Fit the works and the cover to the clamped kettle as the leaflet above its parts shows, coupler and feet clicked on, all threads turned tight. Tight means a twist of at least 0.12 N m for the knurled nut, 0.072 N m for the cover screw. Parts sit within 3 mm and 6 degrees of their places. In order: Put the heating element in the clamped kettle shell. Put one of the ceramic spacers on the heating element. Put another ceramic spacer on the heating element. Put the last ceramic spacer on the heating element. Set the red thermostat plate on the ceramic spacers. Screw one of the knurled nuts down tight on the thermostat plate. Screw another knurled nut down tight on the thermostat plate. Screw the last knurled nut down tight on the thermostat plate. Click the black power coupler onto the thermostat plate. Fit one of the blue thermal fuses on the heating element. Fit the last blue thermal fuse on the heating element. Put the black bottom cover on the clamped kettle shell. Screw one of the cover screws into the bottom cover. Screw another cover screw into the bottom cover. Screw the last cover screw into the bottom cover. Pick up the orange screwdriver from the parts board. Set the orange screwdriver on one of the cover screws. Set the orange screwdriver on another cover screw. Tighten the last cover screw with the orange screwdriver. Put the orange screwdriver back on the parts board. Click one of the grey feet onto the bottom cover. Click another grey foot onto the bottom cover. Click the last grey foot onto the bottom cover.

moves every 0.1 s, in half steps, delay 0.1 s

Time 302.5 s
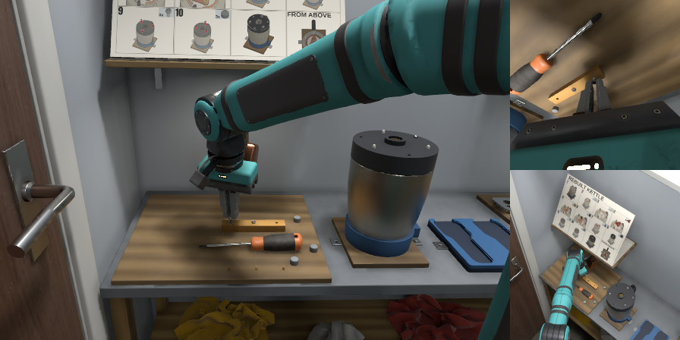C524 R494603419506598516405500531007

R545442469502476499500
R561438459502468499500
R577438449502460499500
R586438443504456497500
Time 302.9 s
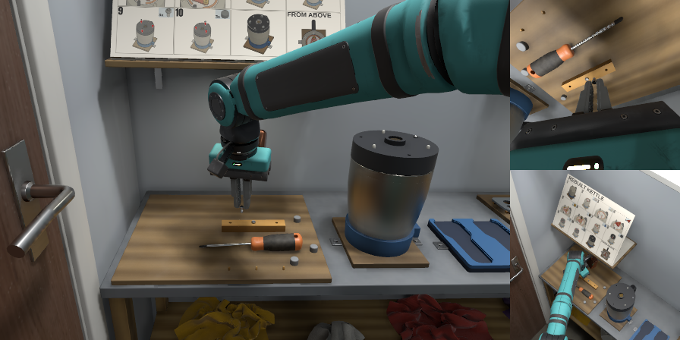C524 R501594414503598518402500518008

R591438444504452497500
R591438442504452498500
R593434445502452500500
R593432449502452500500
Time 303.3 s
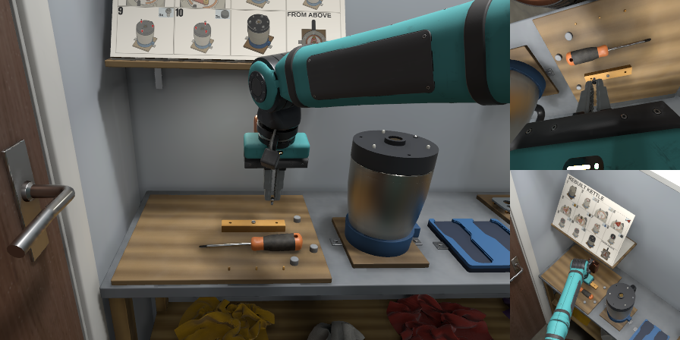C524 R516584405499598520400501491007

R592428455500452500500
R593426461500452500500
R592422467498452499500
R592418473498452499500
